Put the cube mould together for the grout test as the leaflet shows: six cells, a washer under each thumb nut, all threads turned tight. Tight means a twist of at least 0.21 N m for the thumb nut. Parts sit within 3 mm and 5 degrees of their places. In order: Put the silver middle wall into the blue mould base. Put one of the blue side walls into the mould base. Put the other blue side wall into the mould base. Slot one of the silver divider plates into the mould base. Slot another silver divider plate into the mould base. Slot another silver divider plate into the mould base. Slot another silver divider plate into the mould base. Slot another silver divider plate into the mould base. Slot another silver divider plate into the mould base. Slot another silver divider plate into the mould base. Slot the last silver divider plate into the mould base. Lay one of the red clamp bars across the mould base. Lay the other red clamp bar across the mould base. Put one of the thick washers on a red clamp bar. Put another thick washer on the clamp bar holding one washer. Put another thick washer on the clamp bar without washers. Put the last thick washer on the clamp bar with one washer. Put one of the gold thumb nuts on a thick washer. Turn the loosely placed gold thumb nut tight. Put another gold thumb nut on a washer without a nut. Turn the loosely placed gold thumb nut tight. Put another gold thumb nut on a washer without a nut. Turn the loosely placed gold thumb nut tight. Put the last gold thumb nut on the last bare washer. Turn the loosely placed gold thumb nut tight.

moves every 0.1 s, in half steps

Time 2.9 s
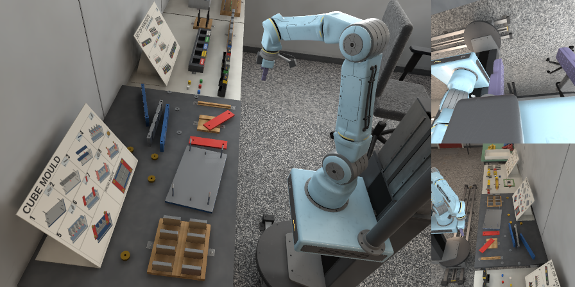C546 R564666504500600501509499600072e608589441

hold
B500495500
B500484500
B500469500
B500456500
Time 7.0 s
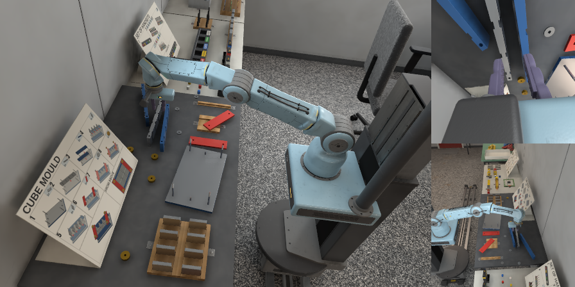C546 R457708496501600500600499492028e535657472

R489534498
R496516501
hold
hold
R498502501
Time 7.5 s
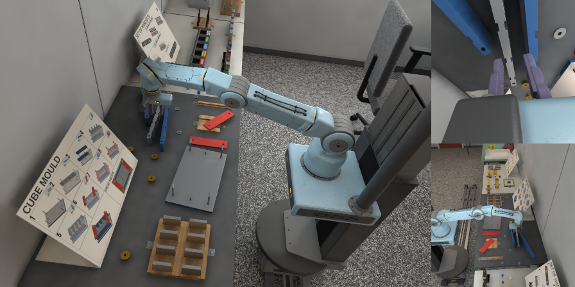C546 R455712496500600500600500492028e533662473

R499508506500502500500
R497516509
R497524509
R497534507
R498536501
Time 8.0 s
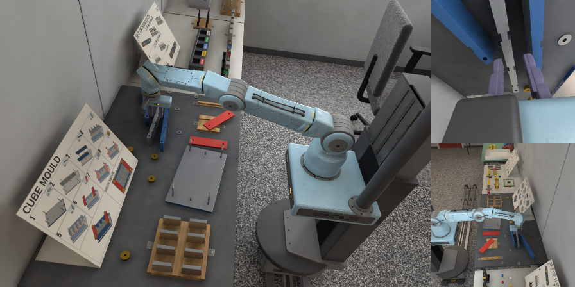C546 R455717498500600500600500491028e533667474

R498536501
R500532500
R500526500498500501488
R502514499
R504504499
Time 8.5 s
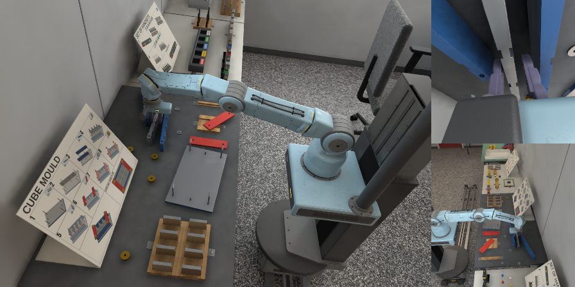C546 R455725498500600499600500491021e532668474

hold
hold
hold
R500498500500500500484
hold
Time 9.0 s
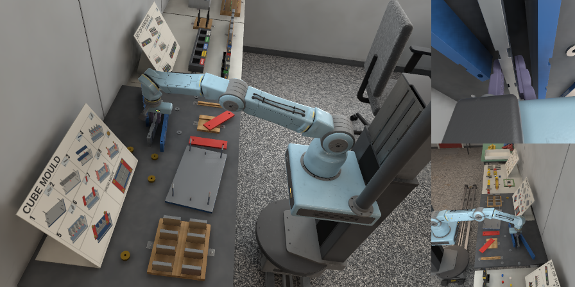C546 R455725498500600499600500491014e533666474

hold
hold
hold
hold
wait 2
R498480501
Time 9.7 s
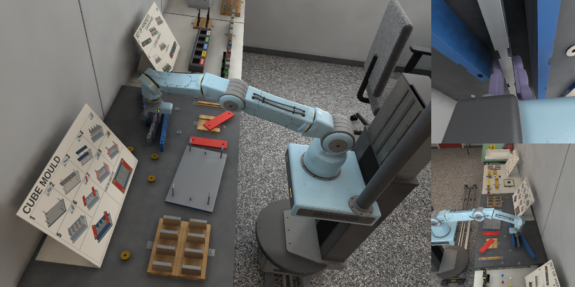C546 R455724498500600499600500491013e533666474

R500456500
R505418494
R512388482
R522402468502502499500
R534428457
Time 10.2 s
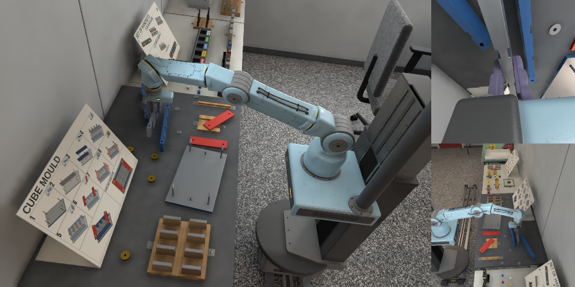C546 R457707494500600500599500490013e535654470

R542448447500502500500
R548458436500504500500
R556472426500504500500
R562482417500504500500
R565486414499506498500
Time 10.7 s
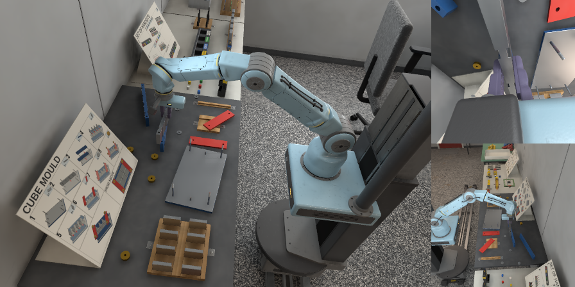C546 R471700476499600500599501487013e547627455

R565490414501506497500
R565492414
R566490412500504500500
R564490413500506500500
R563494416499504498500e546462464
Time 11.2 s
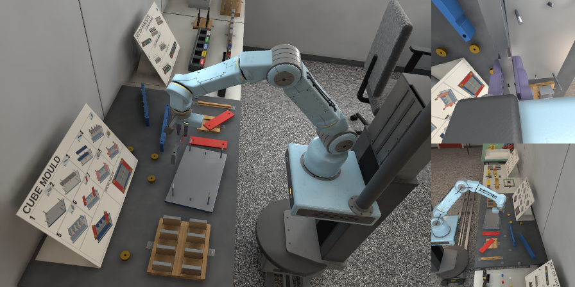C546 R489699452499600501598501482013e561613440

R563502416499504498500e542470466
R561518419e533480463
R554536427500502500500e520492465
R537548451
R522548473499500498500
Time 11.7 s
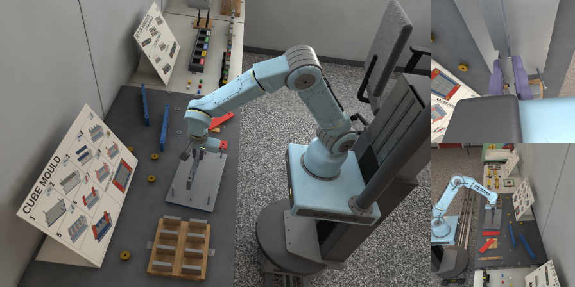C546 R503708432499600500598501479013e568609431

R512530489
R505512497
R502498499
R500498500
hold
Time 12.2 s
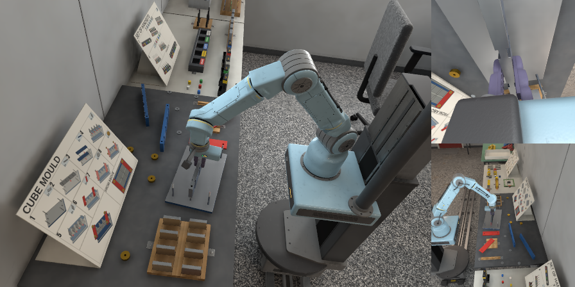C546 R504714430500600500598500479013e566611430

hold
hold
R501498497
R501502494497500499500
R502502496
R501498502
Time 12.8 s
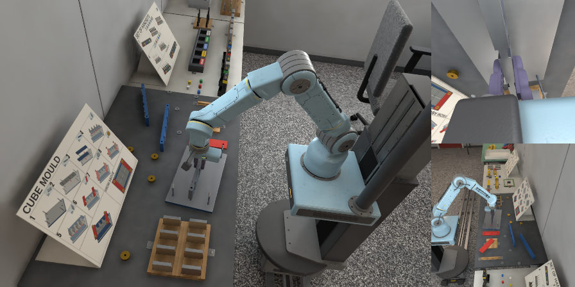C546 R504716430500600499598500479013e565611430

R500498500
R500498500
R502498499
R503498501
hold
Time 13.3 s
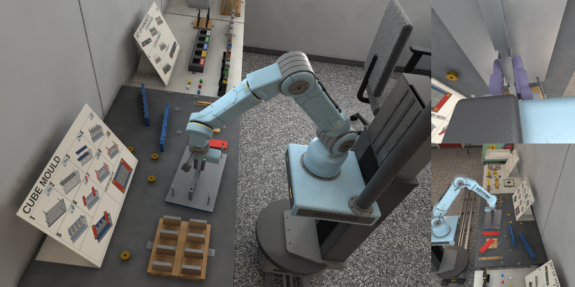C546 R504718430500600499598500479013e564612429

R501494502
hold
hold
R501502502
R501510502
R501512502
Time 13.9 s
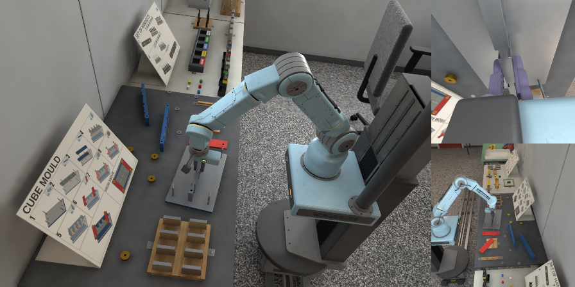C546 R504720430500600498598500479013e563613429

R501514502500500500514
hold
hold
R502502499
hold
hold
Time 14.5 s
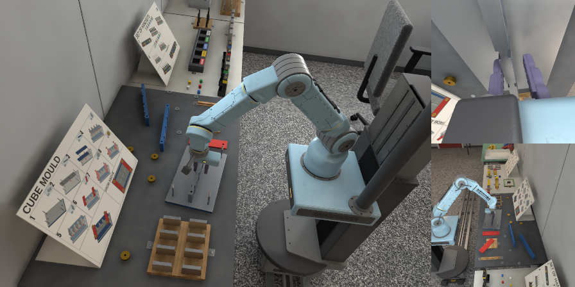C546 R504721430499600498598500479028e562614429

R498482501
R495458503
R488434518
R478426535502498499500
R463438559502494499500
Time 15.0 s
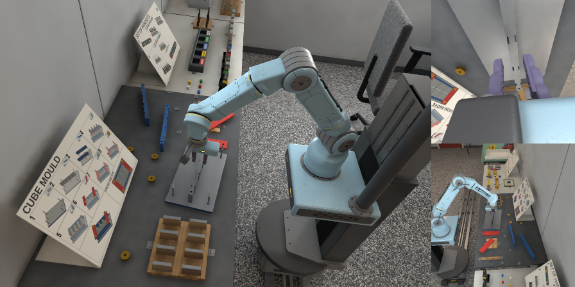C546 R502709434500600499598500480028e566610432

R451460574500492500500
R445482586500492500500
R443492590500490500500
R443498590500488500500
R443500590501490502500
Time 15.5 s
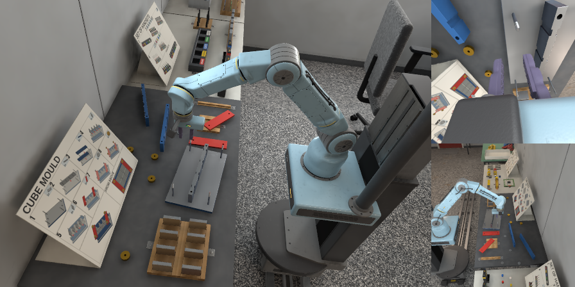C546 R487703457500600499599500489028e558615445

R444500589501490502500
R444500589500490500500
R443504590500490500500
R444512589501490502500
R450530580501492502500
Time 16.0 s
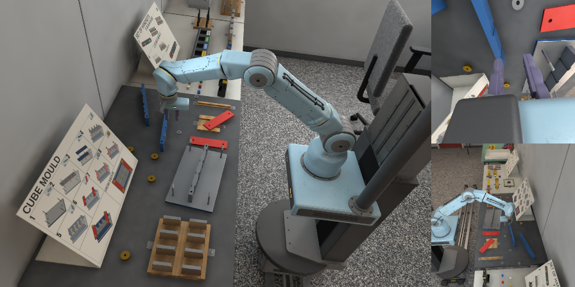C546 R472704481500600500600500498028e546629459

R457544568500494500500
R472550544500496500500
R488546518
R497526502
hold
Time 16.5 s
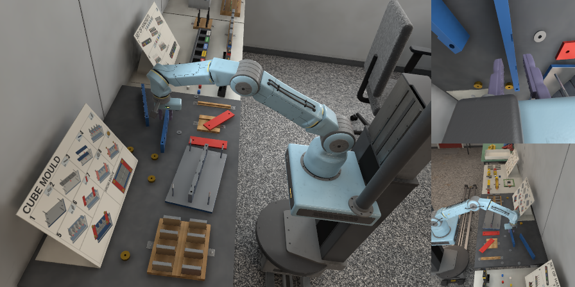C546 R465715491500600500600500501028e539643467

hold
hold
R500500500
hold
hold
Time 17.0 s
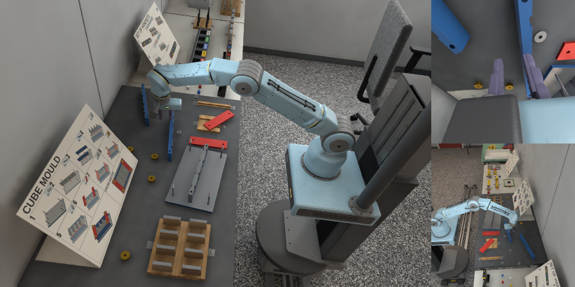C546 R465715491500600500600500501028e539642467

R502484496
R506468491
R516458474500498500500
R523466460500494500500
R528492452500494500500
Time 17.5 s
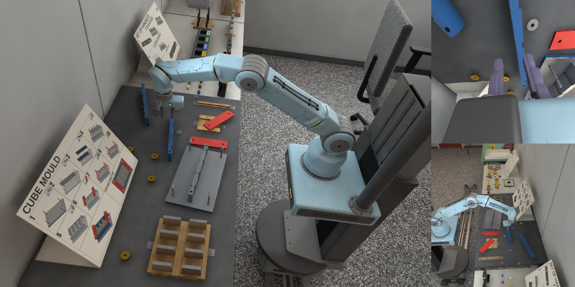C546 R468707486500600500600500503028e543635463

R528524456500496500500
R519540470
R510536486500498500500
R503522498
hold
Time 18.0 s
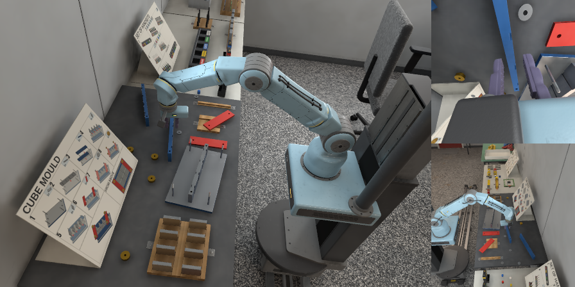C546 R473715479500600500600500506028e544632459

R500500500
hold
R500502500
R500510500
R502522499500502500500
R503532501
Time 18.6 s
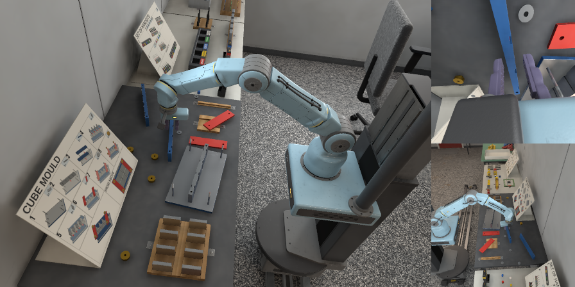C546 R473718479500600500600500505028e544633459

R503536501
R500534500
R500528500500500500489
R503516501
hold
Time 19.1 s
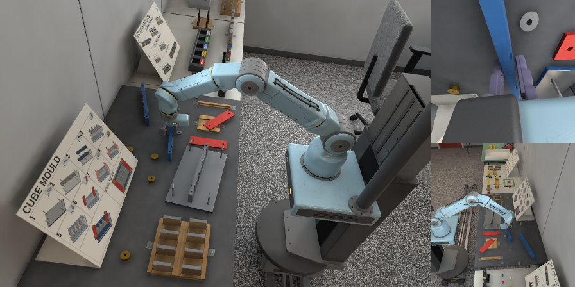C546 R473725479500600500600500505017e542636459

R503498501
R502500499500500500483
hold
hold
hold
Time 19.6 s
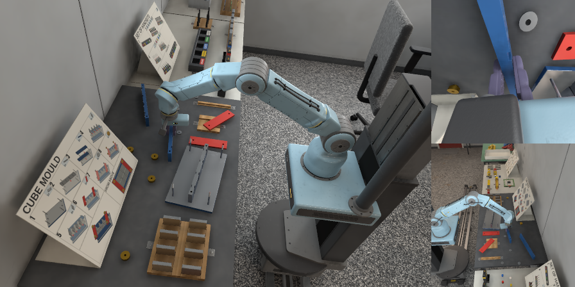C546 R474725479500600500600500505014e542636459

hold
hold
R502482496
R504464488
R509438467501504502500
R519420446501508502500
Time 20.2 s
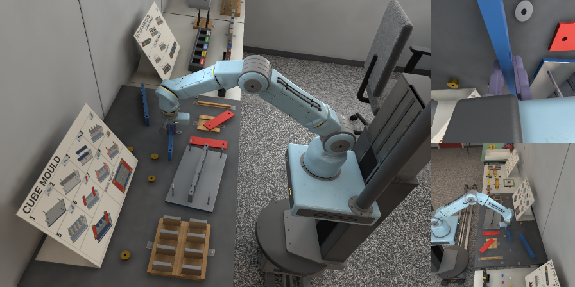C546 R475720476500600500600500504013e544632456

R524424425500512500500
R528434418500514500500
R529446415500514500500
R529446412498514501500
R529448412497514499500
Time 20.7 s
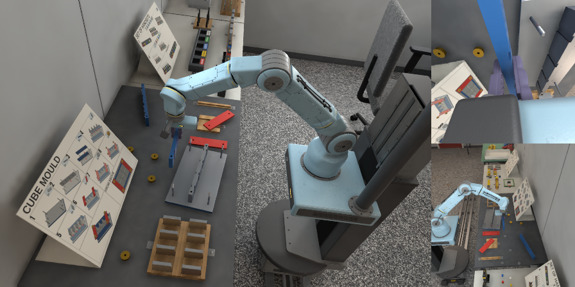C546 R482705454499600500600501491013e555619442

R529452415499514498500
R527462419500514500500
R524474428500512500500
R515494451
R505510475499502498500
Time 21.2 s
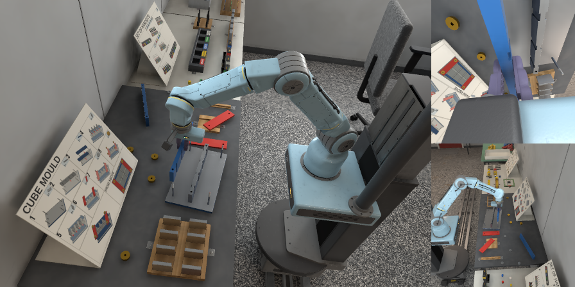C546 R488698434499600500598501479013e562613431

R502514492
R502506496
R502498499500500500500
R500496500
hold
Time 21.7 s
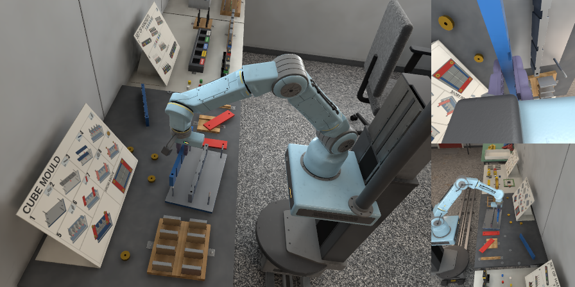C546 R488702433500600500598500479013e561615430

hold
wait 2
R503496505
R504500509497500499500e497498514
R503498508e497498514
R502494503e499498506
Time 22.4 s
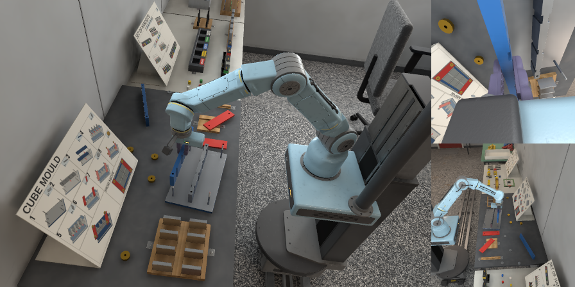C546 R489703435500600499598500479013e561615432

R502494499e498500501
R502498499e498500501
R501500502
R501498502
hold
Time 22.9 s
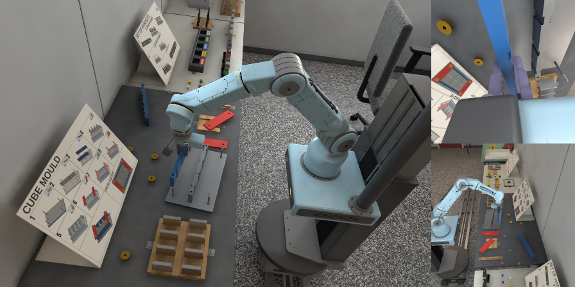C546 R489705434500600499598500479013e560615432

R502494499
hold
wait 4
R503490501
hold
hold
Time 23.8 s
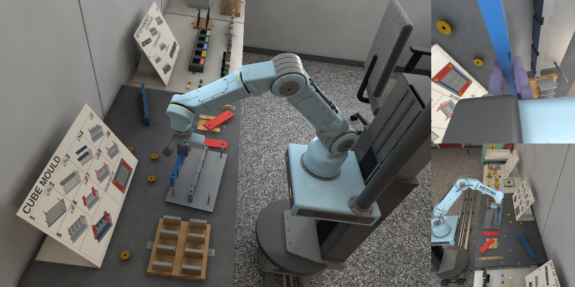C546 R489705434500600499598500479013e560615432

hold
R500502500
R500512500
R500512500
R500504500
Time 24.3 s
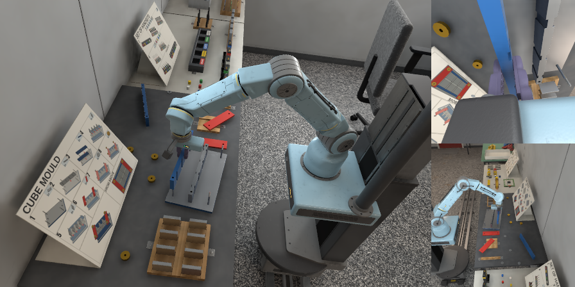C546 R489708434500600500598500479013e559617432

R502500499
R502500499
R500498500
R500498500
hold
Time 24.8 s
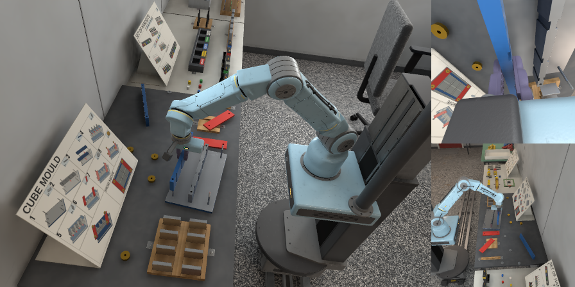C546 R489710434500600499598500479013e558617432

hold
hold
R501508502
R501526502
R500538500
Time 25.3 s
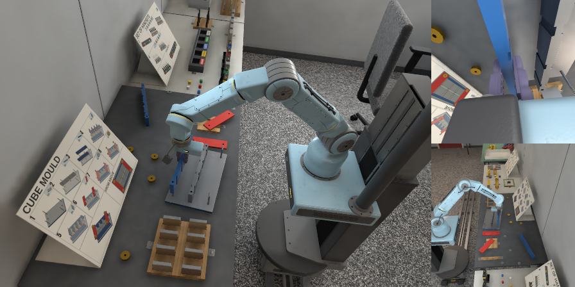C546 R489715434500600499598500479013e557619431

R500534500
R501526502
R501522502500500500514
hold
hold
